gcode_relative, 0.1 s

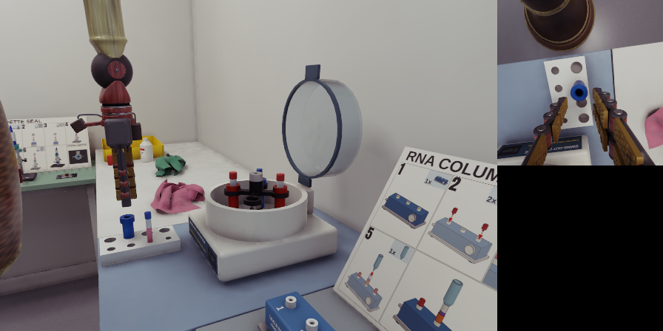R 398 -2 954, 1 0 -100, 35 94 0, 40. Base. Camera 150 -755 1204, 61 75 -24, 77 -63 -1

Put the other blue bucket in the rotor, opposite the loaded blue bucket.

G91 G1 X0.1 Y1.0 Z0.2
